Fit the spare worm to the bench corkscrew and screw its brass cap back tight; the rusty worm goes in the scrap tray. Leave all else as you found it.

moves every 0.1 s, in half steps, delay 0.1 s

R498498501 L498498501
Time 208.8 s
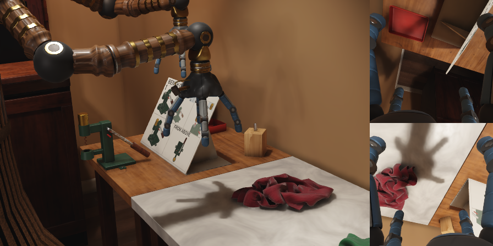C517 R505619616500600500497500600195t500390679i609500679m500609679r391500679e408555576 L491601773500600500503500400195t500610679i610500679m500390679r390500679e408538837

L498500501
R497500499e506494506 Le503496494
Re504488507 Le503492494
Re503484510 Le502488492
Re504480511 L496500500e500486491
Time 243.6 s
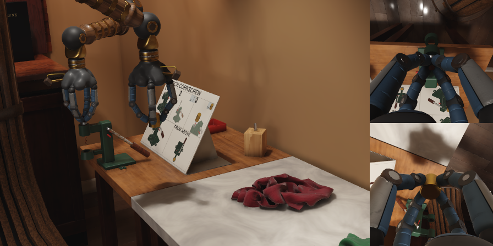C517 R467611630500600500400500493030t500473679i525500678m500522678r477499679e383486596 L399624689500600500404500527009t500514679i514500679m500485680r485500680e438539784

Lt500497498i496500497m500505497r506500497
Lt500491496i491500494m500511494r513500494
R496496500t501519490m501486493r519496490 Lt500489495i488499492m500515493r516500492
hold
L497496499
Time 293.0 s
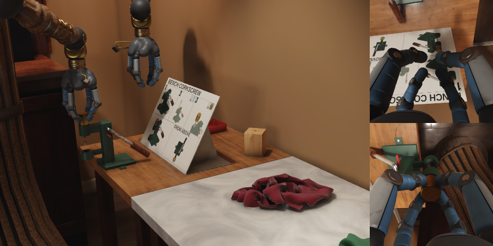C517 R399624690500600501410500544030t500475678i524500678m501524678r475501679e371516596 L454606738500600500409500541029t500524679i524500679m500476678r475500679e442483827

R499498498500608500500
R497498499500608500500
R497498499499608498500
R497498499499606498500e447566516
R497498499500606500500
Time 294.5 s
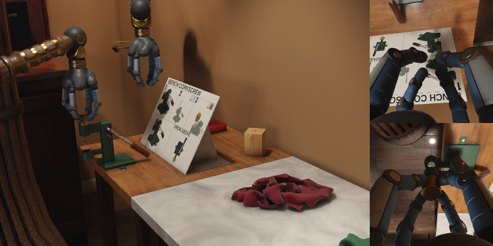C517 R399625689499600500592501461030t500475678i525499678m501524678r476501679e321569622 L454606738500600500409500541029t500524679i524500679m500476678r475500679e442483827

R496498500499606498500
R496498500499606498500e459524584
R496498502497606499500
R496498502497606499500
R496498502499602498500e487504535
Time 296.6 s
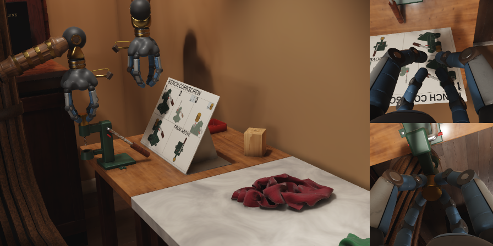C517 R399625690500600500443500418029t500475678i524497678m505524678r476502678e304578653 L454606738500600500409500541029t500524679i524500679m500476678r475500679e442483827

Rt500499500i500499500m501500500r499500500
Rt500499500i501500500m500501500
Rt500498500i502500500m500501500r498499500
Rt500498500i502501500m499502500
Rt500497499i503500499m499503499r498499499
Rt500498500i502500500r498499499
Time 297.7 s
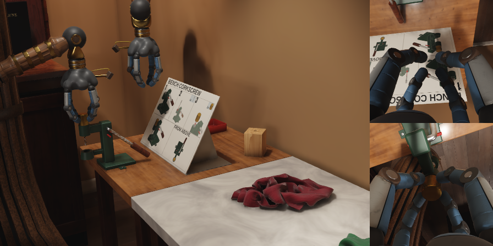C517 R399624690500600500442500419040t500470678i530497678m504530678r470501678e304578653 L454606738500600500409500541029t500524679i524500679m500476678r475500679e442483827

R501452497499494498500t500493500
R508446498502492495500
R526452493505494488500e527492467
R542462489506494483500
R552466483506492478500
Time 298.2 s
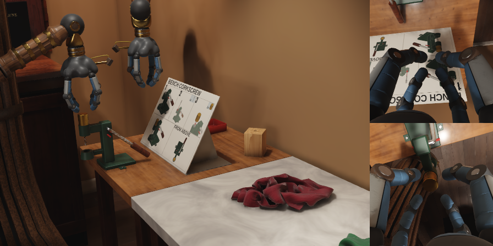C517 R403612689505600502445504416061t500460679i540500679m501541679r460500679e309577647 L454606738500600500409500541029t500524679i524500679m500476678r475500679e442483827

R550470484507492476500
R539478488505496479500
R524484494502498487500
R510492497501498493500
hold
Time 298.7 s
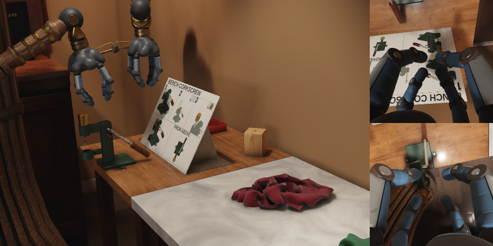C517 R416605686522597506452517414062t500460679i541500679m500541679r460500679e311576644 L454606738500600500409500541029t500524679i524500679m500476678r475500679e442483827

hold
R497498499
hold
hold
hold
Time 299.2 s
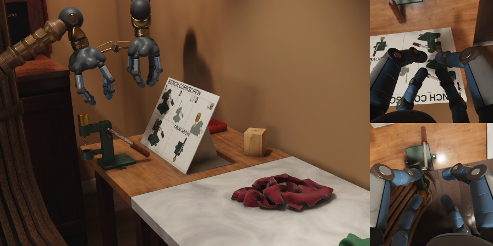C517 R416605686523597507452517414062t500460679i541500679m500541679r460500679e310577644 L454606738500600500409500541029t500524679i524500679m500476678r475500679e442483827

hold
hold
hold
hold
hold
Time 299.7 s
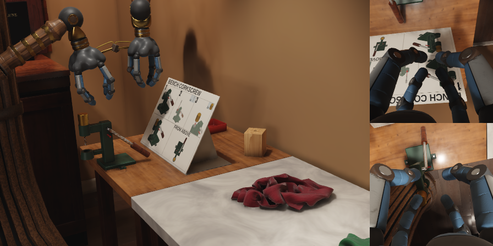C517 R416605686523597507452517414062t500460679i541500679m500541679r460500679e310577644 L454606738500600500409500541029t500524679i524500679m500476678r475500679e442483827

hold
hold
hold
hold
hold
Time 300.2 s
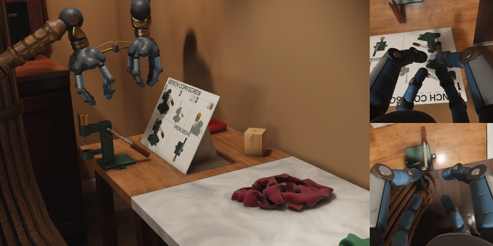C517 R416605686523597507452517414062t500460679i541500679m500541679r460500679e310577644 L454606738500600500409500541029t500524679i524500679m500476678r475500679e442483827

done
